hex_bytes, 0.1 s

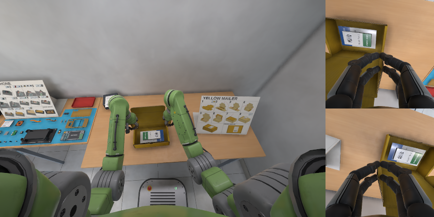R 49 682 372, -1 100 7, -94 1 -33, 0, tips 19 -5 147, 18 8 147, -18 7 147, -18 -11 147. L -190 683 345, 2 99 10, -98 4 -17, 0, tips 19 6 147, 18 -8 147, -18 -5 147, -18 14 147. Base. Head 0 55. Camera 869, 0 82 57, 100 0 0

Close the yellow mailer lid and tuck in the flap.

8078348027F57EE8CEFFF80080C7FA8007EC7F68007ED7FA8008177F38047BA8078377DF7DDFFC8007F17FB80080C7F680080C7F28007F17F6800800800800800
